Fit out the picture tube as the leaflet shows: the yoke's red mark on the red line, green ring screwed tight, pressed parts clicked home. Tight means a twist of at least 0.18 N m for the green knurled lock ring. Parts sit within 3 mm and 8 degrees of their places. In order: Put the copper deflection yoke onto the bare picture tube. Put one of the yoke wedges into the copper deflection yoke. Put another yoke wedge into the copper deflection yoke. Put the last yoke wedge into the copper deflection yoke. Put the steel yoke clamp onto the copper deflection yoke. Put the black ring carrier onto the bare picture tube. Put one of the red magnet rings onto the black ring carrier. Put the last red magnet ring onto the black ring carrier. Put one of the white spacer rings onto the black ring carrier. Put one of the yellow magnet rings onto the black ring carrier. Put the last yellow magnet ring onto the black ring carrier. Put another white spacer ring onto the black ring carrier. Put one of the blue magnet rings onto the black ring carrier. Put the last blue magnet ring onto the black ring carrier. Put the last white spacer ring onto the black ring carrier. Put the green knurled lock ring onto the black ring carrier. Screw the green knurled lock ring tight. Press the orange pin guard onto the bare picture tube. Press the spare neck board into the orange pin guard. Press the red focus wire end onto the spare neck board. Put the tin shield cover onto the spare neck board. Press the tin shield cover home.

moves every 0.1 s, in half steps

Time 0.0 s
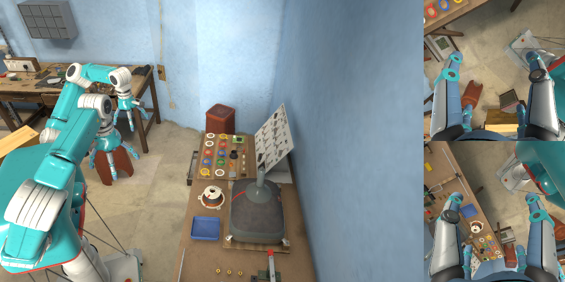C539 R425644403500600500471500596126t500427623i572500623m500572623r428500623e410611336 L412665495500600500530500405126t500573623i573500623m500427623r427500623e350627531

R498498499 L498498501
R498494499e508502500 L498494499
R498486499e523506502 L498486499e508504508
R498474499e532504504 L498474499e514502513
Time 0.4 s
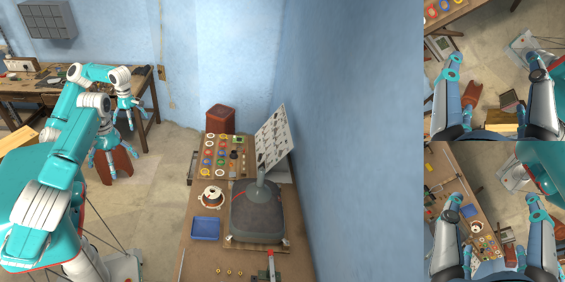C539 R425642403500600500471500596126t500427623i572500623m500572623r428500623e412612336 L411663495500600500530500405126t500573623i573500623m500427623r427500623e351627532

R498464501e532494504 L498464501e513492511
R496456501e529486507 L498456501e512482507
R496448499e525482510 L498448499e512478505
R499450498e519478509 L498448499e511474503
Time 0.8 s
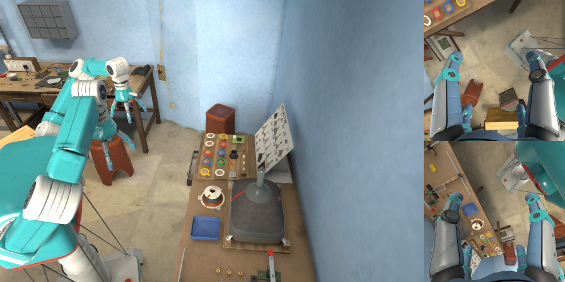C539 R424632403500600500471500596126t500427623i572500623m500572623r428500623e419609338 L411653495500600500530499405126t500573623i573500623m500427623r427500623e354623534

R500454500e515476509 L500452500e509472502
R498460501e512476507 L500460500e505472503
R498460501e512474505 L498460499e505472503
R498456499e510472506 L498458499e505470503
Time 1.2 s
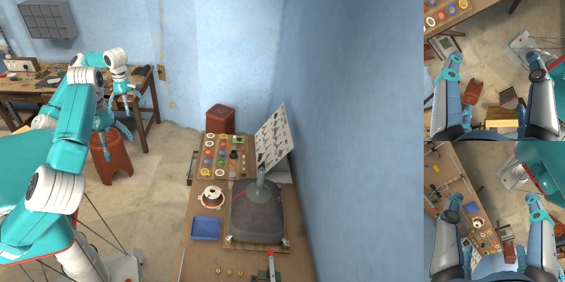C539 R424623403500600500471500596126t500427623i572500623m500572623r428500623e421603339 L411644495500600500530500405126t500573623i573500623m500427623r427500623e355617534

R498458499e509472504 L498460501e505470503
R498460501e509472504 L498458501e505470503
R498458501e507470504 L499458498e507470502
R499456498e505468505 L499456498e507470502
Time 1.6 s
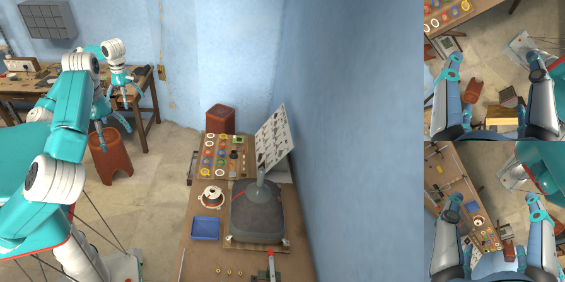C539 R424614403500600500471500596126t500427623i572500623m500572623r428500623e423597341 L411635495500600500530500405126t500573623i573500623m500427623r427500623e357610535

R499456498e502464501 L498456501e505470503
R498458501e500462500 L498458501e505470503
R498460501e500462500 L498460499e505470503
R498458501e499462498 L498460499e507470502
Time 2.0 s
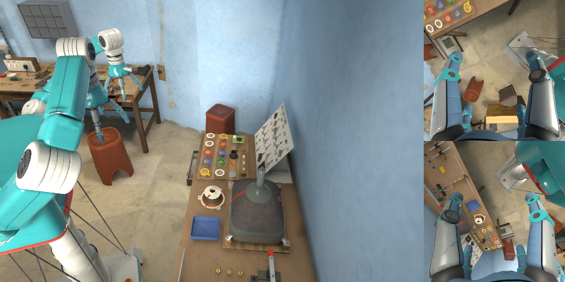C539 R425605403500600500471500596126t500427623i572500623m500572623r428500623e423588341 L411626495500600500530499405126t500573623i573500623m500427623r427500623e358603535

R498456499e498460499 L499456498e507470502
R498458499e499460498 L500458500e509472502
R498460501e499460498 L498460501e509474504
R498464501e501462498 L498464501e507476504
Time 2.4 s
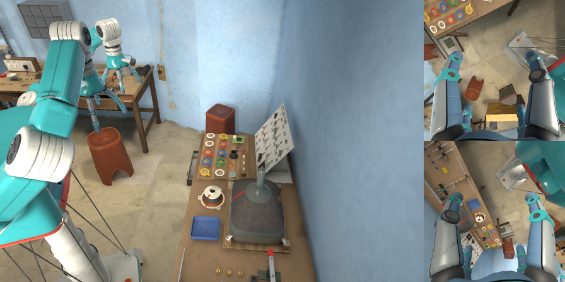C539 R425596403500600500471500596126t500427623i572500623m500572623r428500623e423579341 L412618495500600499530499405126t500573623i573500623m500427623r427500623e360597535

R498474501e503470495 L498474501e507484504
R499484498e503482495 L498484499e509498504
Le509506502
hold
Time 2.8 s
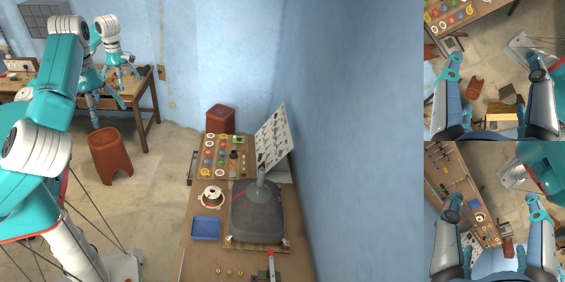C539 R425594403500600500471500596126t500427623i572500623m500572623r428500623e424575340 L412615495500600500530500405126t500573623i573500623m500427623r427500623e362595536

hold
hold
hold
R512496474500512500500e490492471 Lt500492500i492500500m500508500r508500500
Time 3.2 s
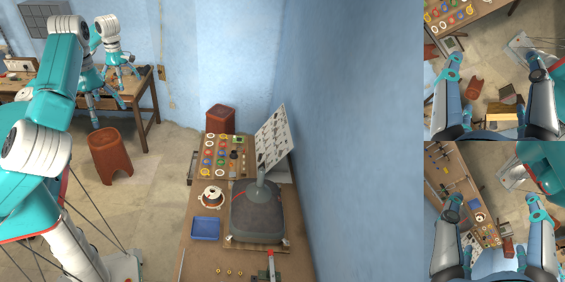C539 R425594403500600500472500596126t500427623i572500623m500572623r428500623e424575340 L411615495500600500530500405126t500573623i573500623m500427623r427500623e362595536

R528498449500526500500e479484443 Lt500488500i488500500m500512500r512500500
R536498433500532500500e472484433 Lt500489500i488500500m500512500r512500500
R537496428500534500500e471488435 Lt500491499i489500499m500511499r511500499
R536496431500536500500e478498442 Lt500493500i489500500m500511500r511500500
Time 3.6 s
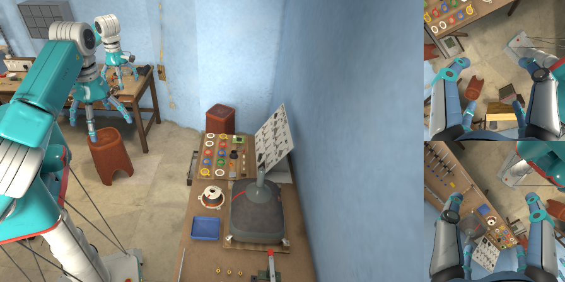C539 R433594388500600500497500600126t500427623i572500623m500572623r428500623e418572327 L411615495500600500530500405103t500559623i558500623m500442623r442500623e362595536

R538496432502536499500e488508447 Li489500500m500511500r511500500
R537496437500532500500e493512456 Lt500495500i488500500m500512500r512500500
R531498444499528498500e489506466 Lt500494500i488500500m500512500r512500500
R516498467499516498500e489500480 Lt500492500i488500500m500512500r512500500
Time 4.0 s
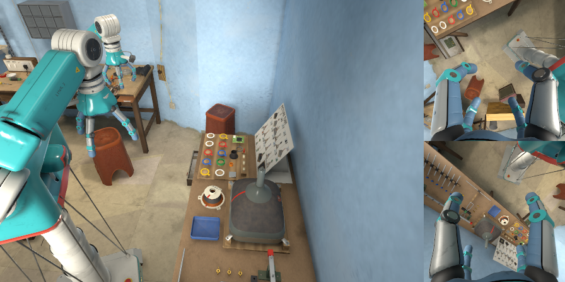C539 R441594375500600500520500598126t500427623i572500623m500572623r428500623e416573317 L412615495500600500530500405083t500552623i545500623m500455623r455500623e362595536

Lt500491500i488500500m500512500r512500500
Lt500491500i495500500m500505500r505500500
Lt500492500i495500500m500505500r505500500
R498496501500500500500 Lt500489500i496500500m500504500r504500500
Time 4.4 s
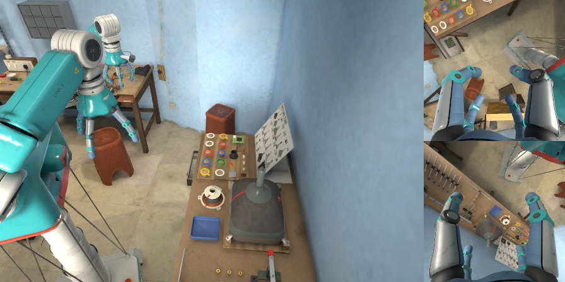C539 R441594375500600500520500598126t500427623i572500623m500572623r428500623e415573316 L412615495500600500530500405065t500542623i537500623m500463623r463500623e362595536

Lt500491498i484500496m500516496r516500496
Lt500498500i498500500m500502500r502500500
L496494499t500494499i492500498m500508498r508500498
Lt500499501i506500502m500494502r494500502
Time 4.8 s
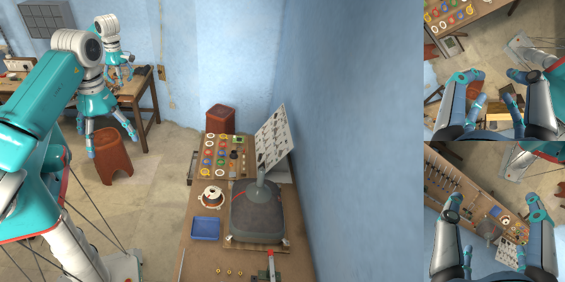C539 R441594375500600500521500598126t500427623i572500623m500572623r428500623e415573316 L411615495500600500530500405050t500534623i529500622m500471622r471500622e362595536

R498498499 Li504500501m500496501r496500501
Li505500501m500495501r495500501
hold
B500500504
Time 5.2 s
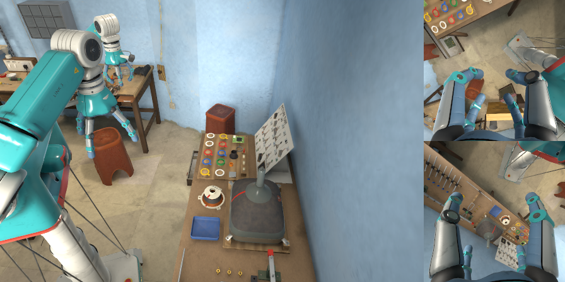C539 R441594375500600500521500598126t500427623i572500623m500572623r428500623e415573316 L411615495500600500530500405054t500534623i533500623m500467623r467500623e362595536

B500500516
B500500534
R496496501 L496498501 B500501550
L497498503 B500502559
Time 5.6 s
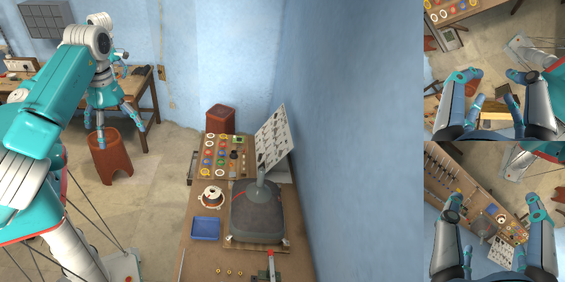C539 R444594385500600500510500600126t500427623i572500623m500572623r428500623e423573322 L401615501500600500540500408054t500534623i533500623m500467623r467500623e351595537

R501498504 B500504563
B500506562
R500498500 B500508555
B500510542
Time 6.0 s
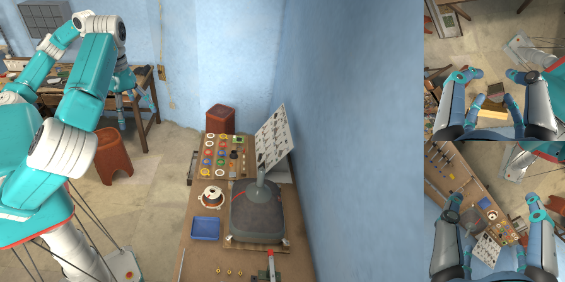C539 R447594403500600500492500600126t500427623i572500623m500572623r428500623e437573338 L385615510500600500555499417054t500534623i533500623m500467623r467500623e328595536

B500511526
R499498498 B502513510
R498498494 L501498496 B508513503
B518514496
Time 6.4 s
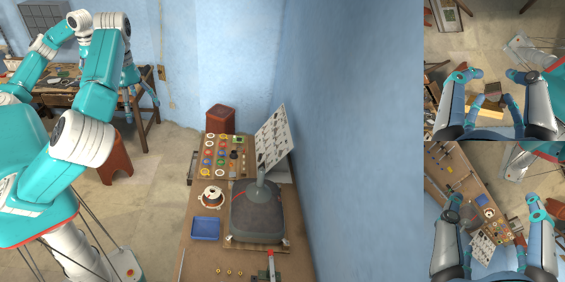C539 R448594410500600500486500599126t500427623i572500623m500572623r428500623e444573346 L380614513501600500561500421054t500534623i533500623m500467623r467500623e320595535

B529514483
B538513478
B546512477
B553511477
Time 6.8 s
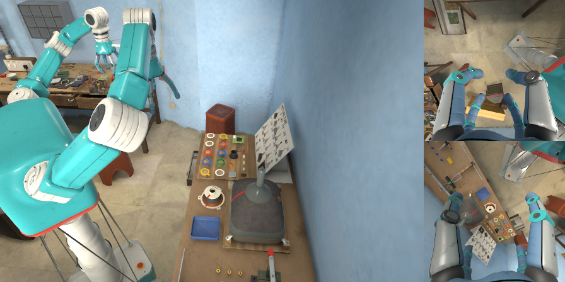C539 R464594422500600500486500599126t500427623i572500623m500572623r428500623e457573356 L395615525500600500561500421054t500534623i533500623m500467623r467500623e332595545

B559510476
B564508475
B567507475
B567506474
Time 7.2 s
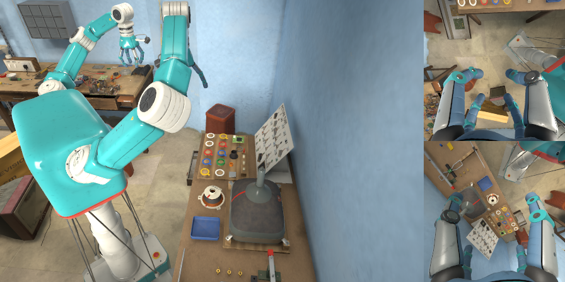C539 R486594439500600500486500599126t500427623i572500623m500572623r428500623e478573373 L417615542500600500561500421054t500534623i533500623m500467623r467500623e353595561

B566505474
B562503473
L497496497 B557502473
R497496495 B551501475
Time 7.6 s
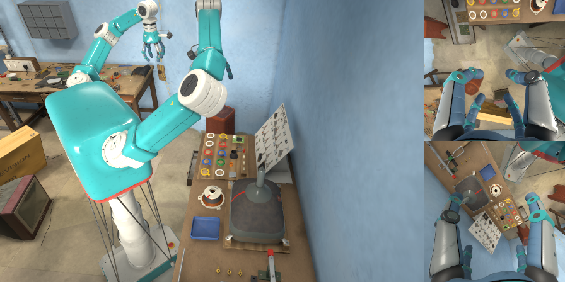C539 R506594454500600500487500599126t500427623i572500623m500572623r428500623e499573388 L438615557500600500560500420054t500534623i533500623m500467623r467500623e375595577

B542501477
B532500479
B522500480
B512500484
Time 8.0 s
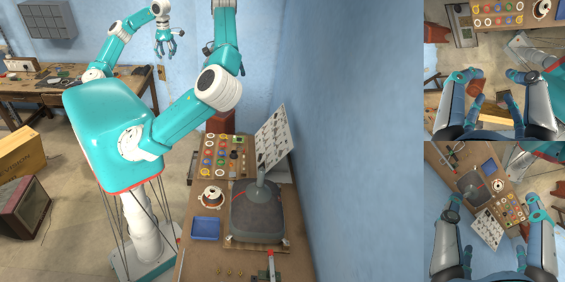C539 R516594459500600500489500599126t500427623i572500623m500572623r428500623e509573394 L450615563500600500558500419054t500534623i533500623m500467623r467500623e389595587

L495496497 B504499487
B501498488
B500498485
B499497478
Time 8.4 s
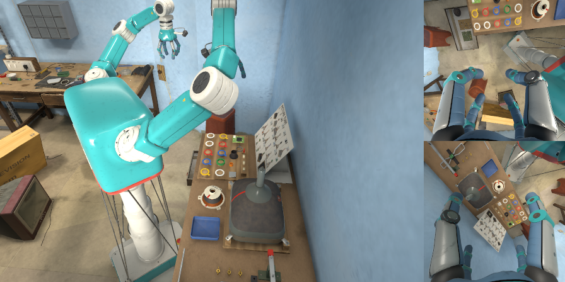C539 R515594454500600500493500600126t500427623i572500623m500572623r428500623e507573391 L454615562500600500554499416054t500534623i533500623m500467623r467500623e395595588

L502498499 B499497471
B500496465
L499498498 B500494459
B500493453
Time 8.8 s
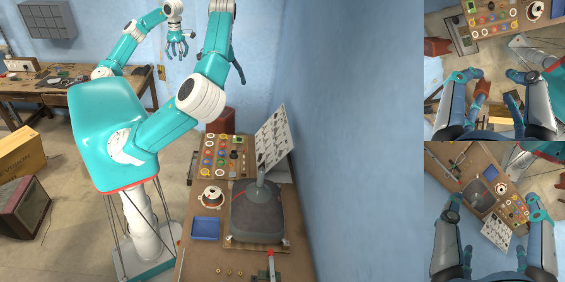C539 R514594443500600500505500600126t500427623i572500623m500572623r428500623e499573382 L465615557500600500545499411054t500534623i533500623m500467623r467500623e408595589

R499498498 B500492447
L501498498 B501490442
R499498498 B501488439
B500487438
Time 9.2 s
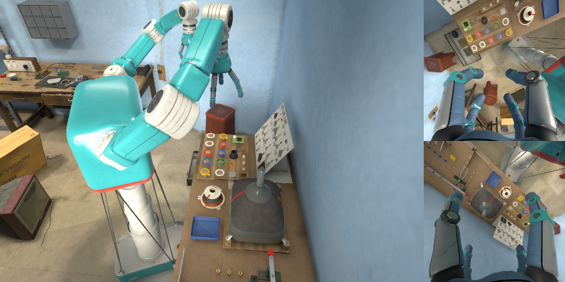C539 R510594425500600500523500597126t500427623i572500623m500572623r428500623e484573368 L484615545500600500527500404054t500534623i533500623m500467623r467500623e432595589

B498485436
B498482431
B498480427
B498477425
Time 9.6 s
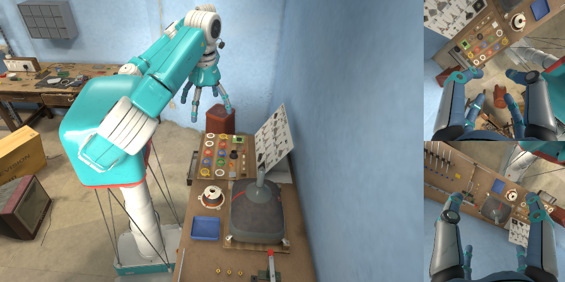C539 R500594405500600500544500590126t500427623i572500623m500572623r428500623e463573356 L502615528500600500505500400054t500534623i533500623m500467623r467500623e461595582

L501498498 B497475425
B497472425
R498498501 B497469424
B497466424
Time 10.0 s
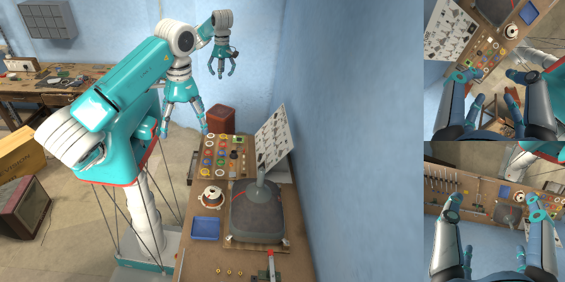C539 R485594386500600500565500576126t500427623i572500623m500572623r428500623e437573348 L517615505500600500481500402054t500534623i533500623m500467623r467500623e490595567

B497464424
B498461422
B500458421
L499498498 B502456422
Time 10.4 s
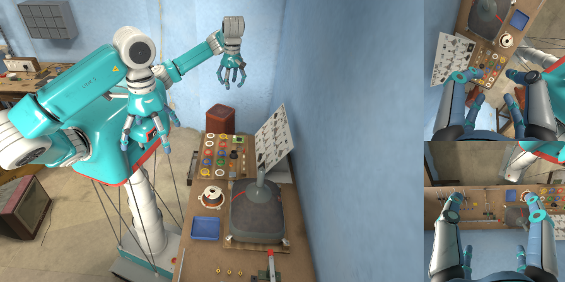C539 R466594373500600500581500559126t500427623i572500623m500572623r428500623e410574346 L525615481500600499458499409054t500534623i533500623m500467623r467500623e514595548

B504453427
B506451433
B508449448
B507447457
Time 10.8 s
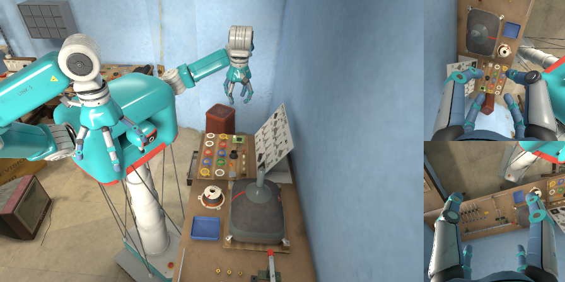C539 R445594362500600500593500537126t500427623i572500623m500572623r428500623e384574350 L528615453500600500437500422054t500534623i533500623m500467623r467500623e534595520

L501498502 B506445462
B506443469
B505441475
B504440479
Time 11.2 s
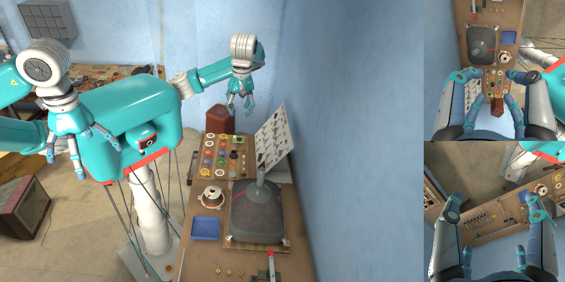C539 R431594358500600500597500522126t500427623i572500623m500572623r428500623e369574356 L528615434500600500426500433054t500534623i533500623m500467623r467500623e544595499

B504439486
R500496500 B503437493
L501498502 B502436499
B501436498
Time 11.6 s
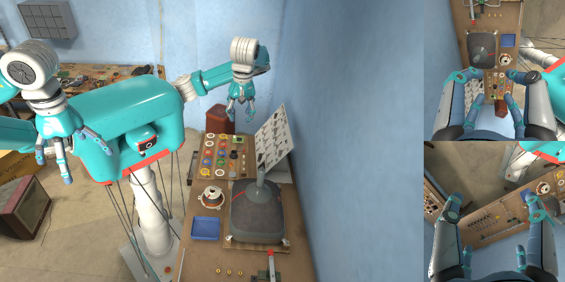C539 R428594356500600500598500518126t500427623i572500623m500572623r428500623e364574358 L528615428500600500423500437054t500534623i533500623m500467623r467500623e548595490

B501436496
hold
hold
R501498502
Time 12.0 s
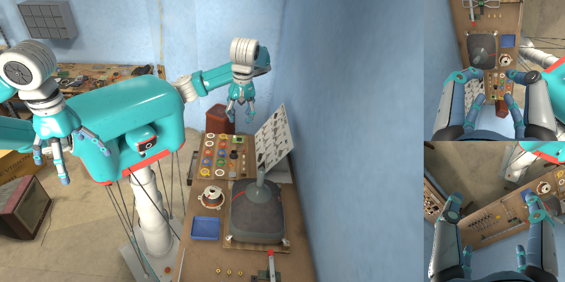C539 R427594355500600500599500517126t500427623i572500623m500572623r428500623e363573359 L528615427500600500422500437054t500534623i533500623m500467623r467500623e548595488

hold
hold
hold
hold
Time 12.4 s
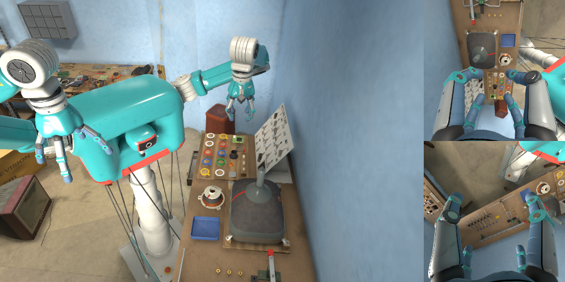C539 R428594356500600500598500518126t500427623i572500623m500572623r428500623e364573358 L528615428500600500423500437054t500534623i533500623m500467623r467500623e548595490

hold
hold
hold
B500500501
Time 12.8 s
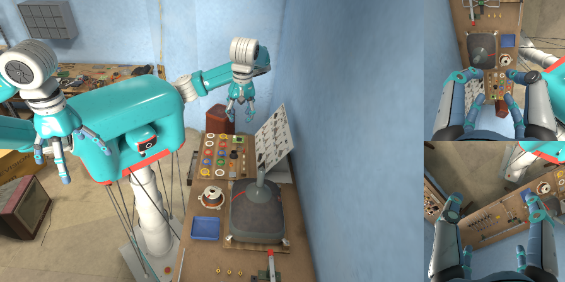C539 R427594356500600500599500517126t500427623i572500623m500572623r428500623e363573359 L528615427500600500422500437054t500534623i533500623m500467623r467500623e548595488

L502504499500498500500
R501498498 L507520496501496498500
L515534494503492497500
L517550493505492497500e511530495
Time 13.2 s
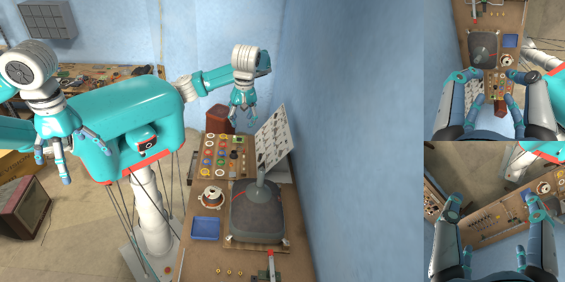C539 R427594355500600500599500517126t500427623i572500623m500572623r428500623e363573359 L530621426501600502425502434054t500534623i533500623m500467623r467500623e549597488

L519566495505490495500e515540494
L523582494504486493500e518548497
L524596496506486492500e518556497
L522610498506486492500e516560500
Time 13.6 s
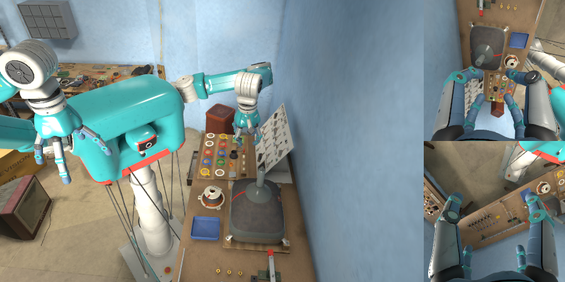C539 R427594356500600500599500517126t500427623i572500623m500572623r428500623e363573359 L536641425506600507432509427054t500534623i533500623m500467623r467500623e553608488

L520620505506486492500e516566504
L514630513506486490500e514576507
L508634521506486490500e514584515
L501636527504488493500e511584520
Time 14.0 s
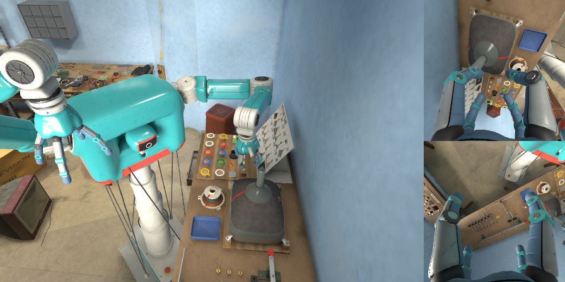C539 R428594356500600500599500517126t500427623i572500623m500572623r428500623e363573359 L539670428511599512441517421054t500534623i533500623m500467623r467500623e556624489

L490636534500490494500e505586528
L478634543499492496500e500588533
L469624545498492499500e495584535
R497498503 L459620550498492501500e489586538
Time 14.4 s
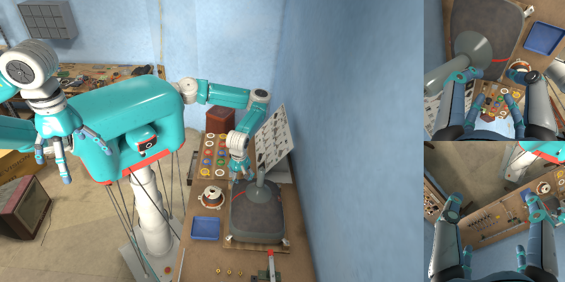C539 R428594356500600500599500517126t500427623i572500623m500572623r428500623e363574359 L534700437513598513447518417054t500534623i533500623m500467623r467500623e556643496

L452608552494494502500e484580543
L446596553492494502500e482574548
L441584553493494504500e479566547
L439570551494492508500e475560548
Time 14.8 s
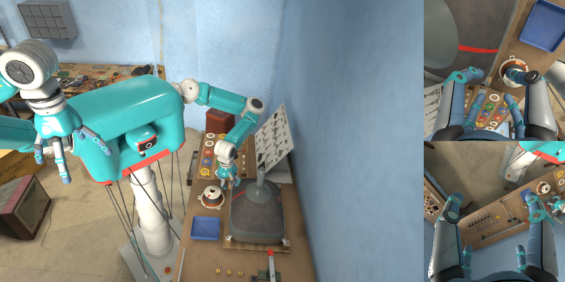C539 R427594356500600500599500517126t500427623i572500623m500572623r428500623e363574359 L522721448510599508451512414054t500534623i533500623m500467623r467500623e552660506

L440556547492492508500e475550548
L443546542492494508500e475544546
L448536537492494508500e475536540
L454526531493494506500e480528534
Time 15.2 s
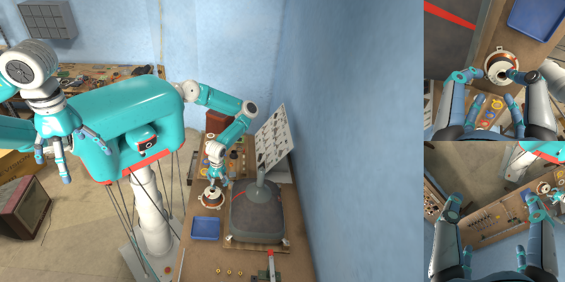C539 R427594356500600500599500517126t500427623i572500623m500572623r428500623e363573359 L509731457503600503455504411054t500534623i533500623m500467623r467500623e547669516

L461518525495494505500e482522527
L470510518495496505500e485516522
L481504513497498503500
L491502506
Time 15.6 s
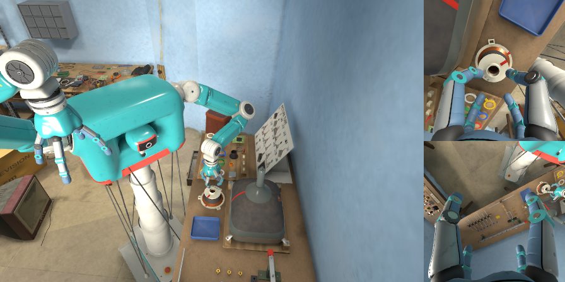C539 R427594356500600500599500517126t500427623i572500623m500572623r428500623e363573359 L504733461500600500457500410054t500534623i533500623m500467623r467500623e544673521

hold
hold
hold
L501522504
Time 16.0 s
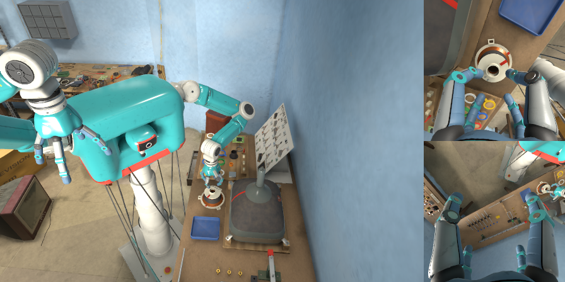C539 R427594356500600500599500517126t500427623i572500623m500572623r428500623e363573359 L504734460500600500457500410054t500534623i533500623m500467623r467500623e543673521

L501548504
L501562504
L501562504
L499548504
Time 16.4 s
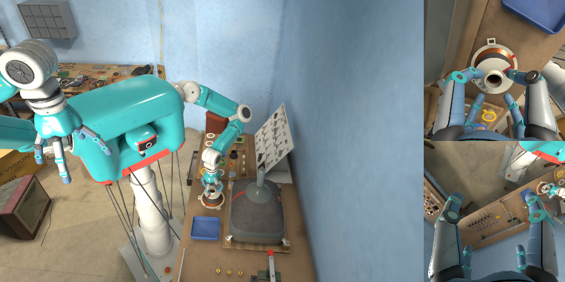C539 R427594356500600500599500517126t500427623i572500623m500572623r428500623e363573359 L504748461500600500457500410054t500534623i533500623m500467623r467500623e540678522

L499532502
L500514500
L501502502
hold
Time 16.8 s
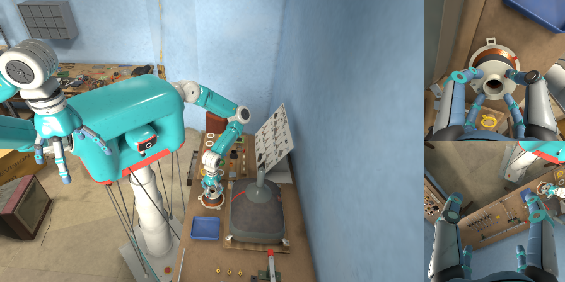C539 R427594356500600500599500517126t500427623i572500623m500572623r428500623e363573359 L504751461500600500457500410054t500534623i533500623m500467623r467500623e539679523

Lt500496500i496500500m500504500r504500500
Lt500488500i488500500m500512500r512500500
Lt500488500i488500500m500512500r512500500
Lt500496499i495500499m500505499r505500499
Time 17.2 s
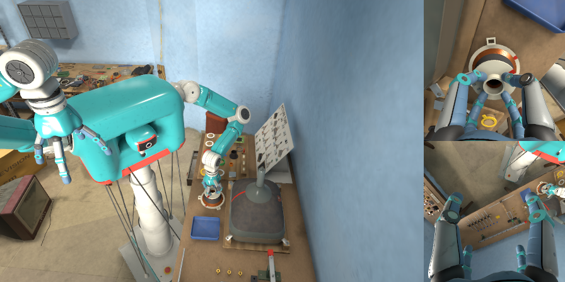C539 R427594356500600500599500517126t500427623i572500623m500572623r428500623e363573359 L504751461500600500457500410035t500524623i525500624m500476623r476500623e539679523

Lt500488495i482500493m500518493r518500493
Lt500481490i472500485m500527485r527500485
L498498501t500480491i472500485
Lt500482491
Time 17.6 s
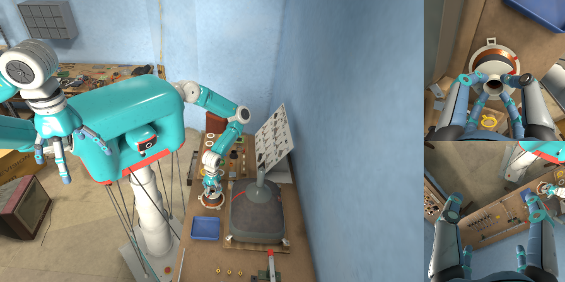C539 R427594356500600500599500517126t500427623i572500623m500572623r428500623e363573359 L504751461500600500457500410030t500522622i523500622m500478622r479500622e539679523

hold
hold
L496478499500502500500
L490454494500504500500
